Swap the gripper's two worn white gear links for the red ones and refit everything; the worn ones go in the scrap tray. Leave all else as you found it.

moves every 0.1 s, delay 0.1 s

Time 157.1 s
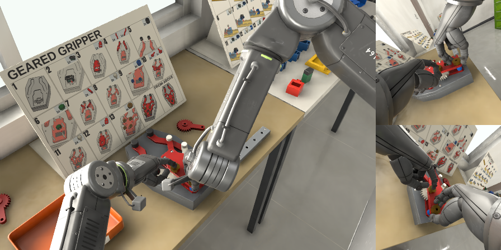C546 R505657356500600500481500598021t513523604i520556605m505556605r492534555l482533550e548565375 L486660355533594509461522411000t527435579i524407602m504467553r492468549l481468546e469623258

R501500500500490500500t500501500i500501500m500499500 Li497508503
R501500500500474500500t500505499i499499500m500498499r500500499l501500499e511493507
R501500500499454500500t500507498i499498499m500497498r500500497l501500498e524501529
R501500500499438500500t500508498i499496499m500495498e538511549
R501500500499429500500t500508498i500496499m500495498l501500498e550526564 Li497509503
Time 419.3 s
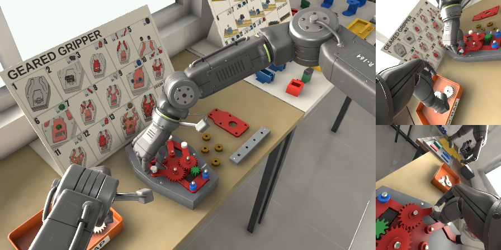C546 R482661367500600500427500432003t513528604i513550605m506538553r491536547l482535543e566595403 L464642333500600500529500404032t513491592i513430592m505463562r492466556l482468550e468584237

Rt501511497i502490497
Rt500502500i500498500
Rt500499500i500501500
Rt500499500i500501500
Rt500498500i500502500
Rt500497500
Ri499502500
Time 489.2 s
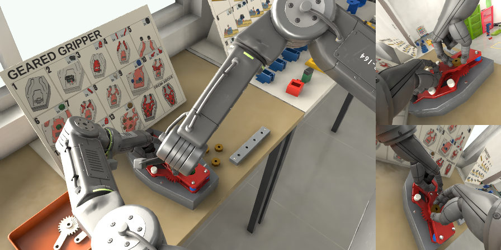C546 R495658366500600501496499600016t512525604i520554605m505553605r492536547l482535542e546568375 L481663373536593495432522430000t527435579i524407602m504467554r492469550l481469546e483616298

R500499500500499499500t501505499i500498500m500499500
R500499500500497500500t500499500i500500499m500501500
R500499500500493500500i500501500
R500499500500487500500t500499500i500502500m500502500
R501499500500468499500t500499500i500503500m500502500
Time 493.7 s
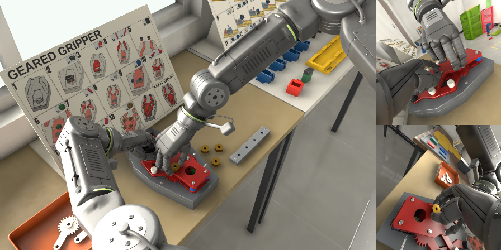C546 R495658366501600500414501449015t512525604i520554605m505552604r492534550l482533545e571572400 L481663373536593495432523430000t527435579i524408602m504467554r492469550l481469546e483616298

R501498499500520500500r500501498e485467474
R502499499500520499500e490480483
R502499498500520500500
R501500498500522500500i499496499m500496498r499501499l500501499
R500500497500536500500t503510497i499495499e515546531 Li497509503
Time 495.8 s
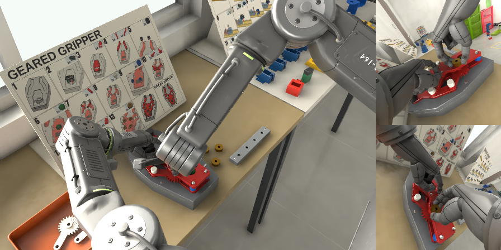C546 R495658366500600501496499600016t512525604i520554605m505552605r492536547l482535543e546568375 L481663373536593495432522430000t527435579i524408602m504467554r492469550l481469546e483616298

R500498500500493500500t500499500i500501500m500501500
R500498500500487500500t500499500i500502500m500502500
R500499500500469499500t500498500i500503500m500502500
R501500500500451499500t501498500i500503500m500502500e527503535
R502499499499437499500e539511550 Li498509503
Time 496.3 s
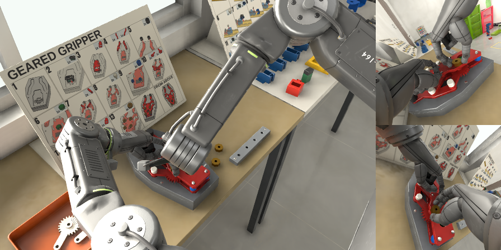C546 R494658366500600501476499597021t512522604i520557605m505555605r492536547l482535543e550567379 L481663373536593495432522430000t527435579i524407602m504467554r492469550l481469546e483616298

R502499499499430500500e549523560
R502499499499428500500e554527558
R502499500500427501500m500502500r500499503l500500502e555531552
R502499500500427501500i500501500l500499503e549527540
R502500501499428501500r500498505l500498505e537514525 Li498509503
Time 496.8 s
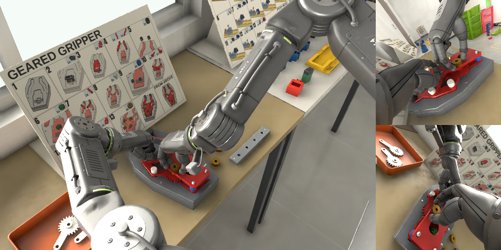C546 R495658365502600501403502526024t513521604i520558605m505558605r492535549l482534544e569576400 L481663373536593495432522430000t527435579i524408602m504467554r492469550l481469546e483616298

R501499501499436501500t500499500m500501500r500499503l500499502e521502511
R498498501499445502500l500500501e513510509
R497498501499451502500r500500502l501500501
R497498501499449502500
R499499501498443501500
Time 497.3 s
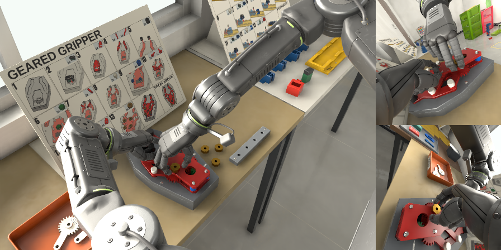C546 R495658366502600502411503455026t513520604i520559605m505559605r492534553l482533547e576583405 L481663373536593495432522430000t527435579i524408602m504467554r492469550l481469546e483616298

R500499500498436500500r500500502l500500501
R501500499498431500500l500500501
R501500498498428500500l500500501e458532482
R501500497498427500500r500500501l500500501e449513472 Le502500502
R500499497498441500500l500500501e452498471
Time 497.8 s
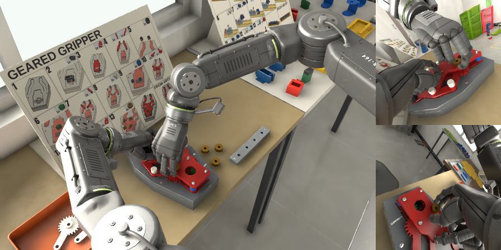C546 R495658366500600502479502402026t513520604i520559605m505559605r492534555l482533549e566600403 L481663373536593495432522430000t527435579i524408602m504467554r492469550l481469546e483616298

R500499498499463500500
hold
hold
hold
Li498509502
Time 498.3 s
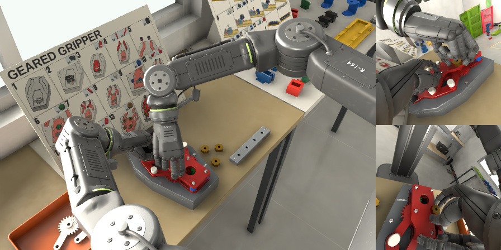C546 R495658366500600500522500402026t513520604i520559605m505559605r492534555l482533550e558598398 L481663373536593495432522430000t527435579i524408602m504467554r492469550l481469546e483615298

Rt500503500i500497500m500497500
R500500499500501500500t500505500i500495500m500495500
R500500499500503500500i500495500m500495500 Li497510503
R500500499500507500500t500502500i499499500m500499500
R501500500500515500500t500507498i499497499m500497498r500500499l501500499
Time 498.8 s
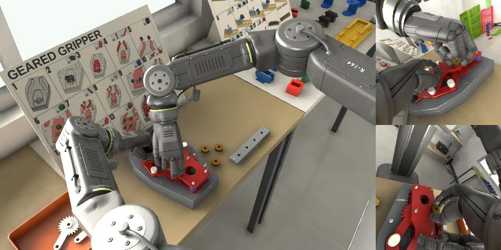C546 R495658366500600500517500402019t513524604i520555605m505555605r492534555l482533550e559598398 L481663373536593495432522430000t527435579i524408602m504467554r492469550l481469546e483615298

R501500500501533500500t501513496i499494498m500495497r500500497l501500498
R501500500501551500500t502514495i499493497m500493497e534486520
R501499500500564500500t502512496i499493498m500494498l500500498
R501499499499569501500t503512496i499492498m500494498r500500498l500500498e537466515
R500499499499569501500t503513496m499494498r500500498
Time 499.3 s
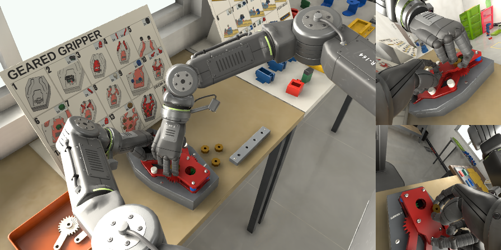C546 R495658366501600502455503411015t511527603i521554605m506554604r492534552l482533547e571592405 L481663373536593495432522430000t527435579i524408602m504467554r492469550l481469546e483615298

R500499498499566502500t504513496m499493498r500500498l501501498e505429484 Li498511503
R500498498499554502500i498492498r500500498
R501498499499541502500e479429459
R502498499499530501500t507514496i498494498m500497499r500500498l500500498e481451465 Li497511504
R502499498499524500500
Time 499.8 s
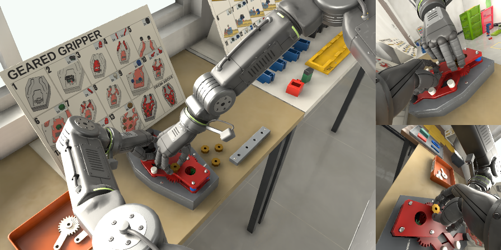C546 R495658366500600501406501466014t509526603i521553605m505552604r492534549l482534544e569566395 L481663373536593495432523430000t527435579i524408602m504467554r492469550l481469546e483616299

R501499497499522500500 Li497510504
R501499498500523500500t509514496i498493498m500495498r500501499l500501499
R500499498500530500500e511538524 Li498509503
R499499499501545500500e502546520
R499499501501559501500
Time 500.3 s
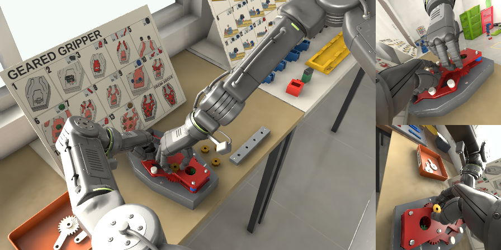C546 R495658365502600500400502499015t512526604i520553605m505555605r492534548l482535543e572574401 L481663373536593495432523430000t527435579i524408603m504467554r492469550l481469546e483615298

R499499501501569501500m500492497r499501499e471524493
R499499501501572501500e457503475
R500499500501573501500e447483456
R500499499502563501500e452479454 Li497509502
R499499499503543500500t510515495m500495498r500501500
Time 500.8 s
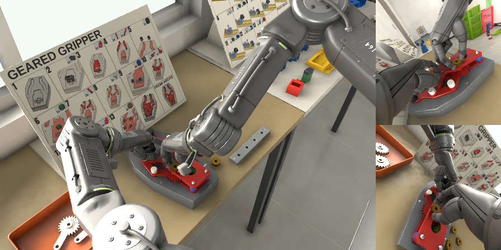C546 R495658366500600499446501584015t511526604i520553605m505554605r491535547l482535543e557576392 L481663373536593495432523430000t527435579i524408602m504467554r492469550l481469546e483616298

R500499500502522500500
Li498510502
hold
Li498511503
R501499500 Li498512503
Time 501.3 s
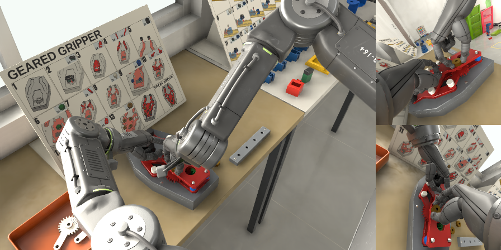C546 R495658366500600500457500590015t512526604i520553605m505555605r491536547l482535543e553574387 L481663373536593495432522430000t527435579i524407601m504467554r492469550l481469546e483616298

hold
R501499500500502499500e497497496
R501499500500505499500e495494492
R501499500500509500500e492491487
R501499500500515500500 Li497512504
R501499500500525500500e484491476
R500499500500533500500e479488466
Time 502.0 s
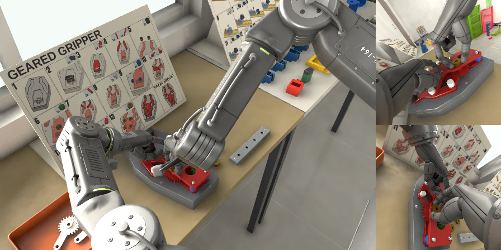C546 R495658366500600500467500594015t513526604i520554605m505553605r491536547l482535543e550571383 L481663373536593495432522430000t527435579i524408602m504467554r492469550l481469546e483615298

R500499500501529500500t506514495i498491497 Li498511504
R499499499501519500500
hold
R499499500 Li498510503
Li498511503
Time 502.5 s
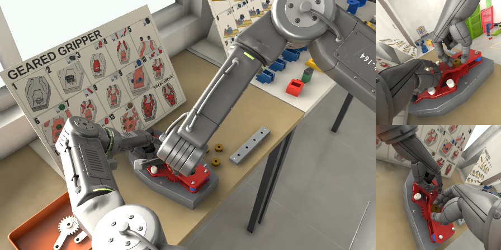C546 R495658366500600501496499600015t512525604i520553605m505553604r491536547l482535543e546569375 L481663373536593495432523430000t527435579i524408602m504467554r492469550l481469546e484615299

hold
Li498510503
Rt503509498i499496499m500497499
Rt500501500i500499500m500499500
Rt500499500i500501500m500501500 Li498510502
Rt500499500i500502500m500501500
Rt501499500i500502500m500502500
Rt501498500i500503500m500503500
Rt501497500i500503500m500503500 Li498511503
hold
Rt500498500m500502500r500499504l500498502
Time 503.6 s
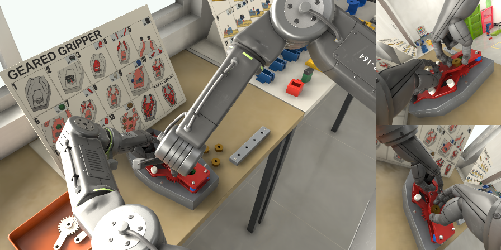C546 R495658366501600501496499600025t514520604i520558605m505558605r491536547l482535543e546569375 L481663373536593495432522430000t527435579i524408601m504467554r492469550l481469546e483615298

Rt499499500i500501500r500499503l500499504
R501497500r500497504l500499503 Li498512504
R500491500i500501500r500499504e503494498
R504485504500496500500r500500504l500500501e510488503
R512481512500488500500l500500501e522481513
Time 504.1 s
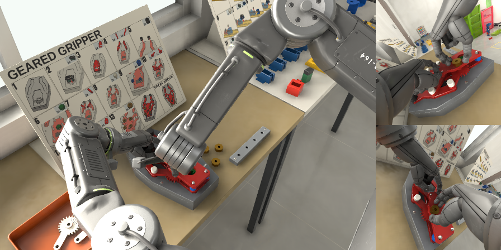C546 R495656366500600501495499600027t513519604i520559605m505559605r492534554l482533546e547567375 L481663373536593495432523430000t527435579i524408602m504467554r492469550l481469546e483616298

R524482524500480500500r500500502l500500501e536478526 Li498511503
R536485535500474500500l500500501e551478537
R541492540500472500500m501501500l500500501e557484541
R539500537499473499500l500500501e557498544
R535510532499475499500l500500501e554515546
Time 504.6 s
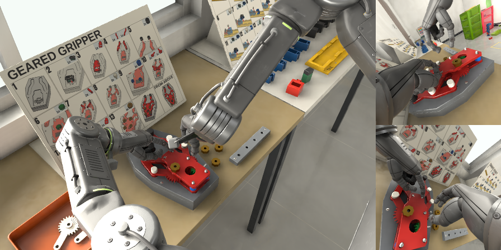C546 R508651380500600500460500592028t513519604i520560605m506560605r492534555l481533548e565560389 L481663373536593495432522430000t527435579i524408602m504467554r492469550l481469546e483615298

R531520529500476499500l501500501e554532549
R531529529500475500500l501500502e557546549
R532535530500473500500e564556546
R530536528500475500500e564557538
R524533521500481500500e551551526
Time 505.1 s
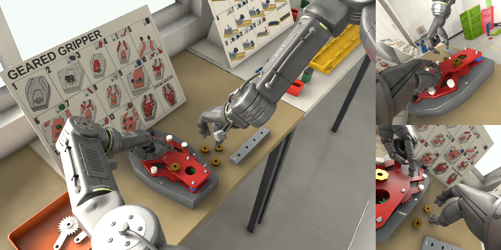C546 R519661391501600500433501574028t513519604i520560605m506560605r492534556l482533550e589576408 L481663374536593495432522430000t527435579i525408602m504467554r492469550l481469546e483615298

R515524513500488501500e533537514
R507514506e518521507
hold
hold
R500500499501500500500
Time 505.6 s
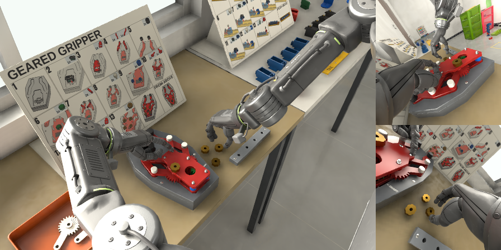C546 R523668395500600500425500567028t513519604i520560605m506560605r492534556l482533550e598586411 L481663374536593495432522430000t527435579i524408602m504467554r492469550l481469546e483616298

hold
Li497510503
R500500499
R499505499e498508501
R499511499499500500500e501515503 Li498510503
